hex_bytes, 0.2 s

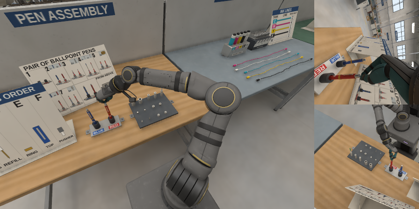R -243 445 421, -33 88 34, -89 -17 -43, 0, tips 13 34 104, 14 43 105, 5 37 58. Base. Camera 614, 0 74 67, 100 0 0

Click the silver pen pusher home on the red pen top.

82E7F0859800800800FF7800800800800800800800800800800800800
